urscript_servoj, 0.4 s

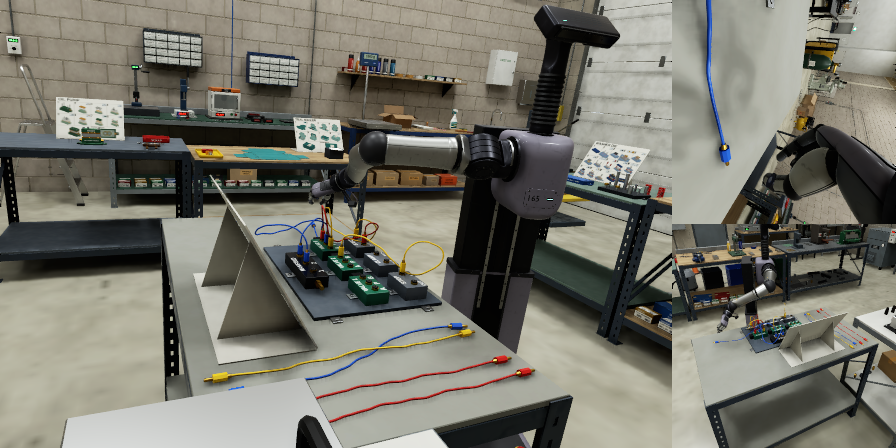R joints 134 87 -109 94 -24 50 23, -315 -579 99, -72 -12 -68, 16 -99 0, 11, tips 13 23 105, 13 56 105, 5 36 63, -8 34 55. Torso joints 830. Base. Camera 1284 -617 503, -96 7 -29, 4 100 8
servoj([2.3334, 1.5137, -1.9043, 1.6460, -0.4135, 0.8641, 0.4095])
rq_move(221)
set_thumb([0.013, 0.023, 0.105])
set_index([0.013, 0.056, 0.105])
set_middle([0.005, 0.036, 0.063])
set_ring([-0.008, 0.034, 0.055])
set_torso([0.830])
set_base([0.000, 0.000, 0.0000])

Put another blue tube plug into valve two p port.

servoj([2.3444, 1.5816, -1.8706, 1.5642, -0.3396, 0.8031, 0.3541])
rq_move(219)
set_middle([0.005, 0.036, 0.062])
set_ring([-0.008, 0.034, 0.056])
set_base([0.000, 0.000, -0.0001])
